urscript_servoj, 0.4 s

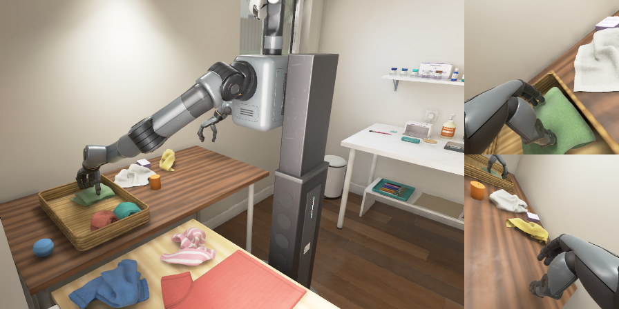R joints 21 50 -40 106 47 -51 8, 566 -170 872, 0 1 -100, 79 61 0, 44, tips 17 17 124, 26 77 125, 6 77 124, -15 78 121. L joints 20 57 -40 71 53 -28 18, 612 467 787, 3 0 -100, -100 0 -3, 67, tips 17 -7 125, 27 -88 125, 6 -92 125, -16 -90 121. Torso joints 722. Base. Camera -560 910 1378, 61 -70 -36, -75 -66 2
servoj([0.3618, 0.8649, -0.6905, 1.8583, 0.8151, -0.8983, 0.1386]) # right
rq_move(139) # right
set_thumb([0.017, 0.017, 0.124]) # right
set_index([0.026, 0.077, 0.125]) # right
set_middle([0.006, 0.077, 0.124]) # right
set_ring([-0.015, 0.078, 0.121]) # right
servoj([0.3577, 1.0018, -0.7026, 1.2471, 0.9244, -0.4904, 0.3157]) # left
rq_move(77) # left
set_thumb([0.017, -0.007, 0.125]) # left
set_index([0.027, -0.088, 0.125]) # left
set_middle([0.006, -0.092, 0.125]) # left
set_ring([-0.016, -0.090, 0.121]) # left
set_torso([0.722])
set_base([0.000, 0.000, 0.0000])

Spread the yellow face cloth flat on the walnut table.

servoj([0.3598, 0.8662, -0.6898, 1.8622, 0.8129, -0.8988, 0.1406]) # right
set_thumb([0.016, 0.016, 0.124]) # right
set_ring([-0.015, 0.077, 0.121]) # right
servoj([0.3153, 1.0763, -0.6702, 1.3528, 0.9305, -0.5297, 0.3476]) # left
rq_move(48) # left
set_thumb([0.017, 0.001, 0.124]) # left
set_index([0.027, -0.093, 0.124]) # left
set_middle([0.006, -0.094, 0.125]) # left
set_ring([-0.017, -0.093, 0.121]) # left
set_base([0.000, 0.000, -0.0002])
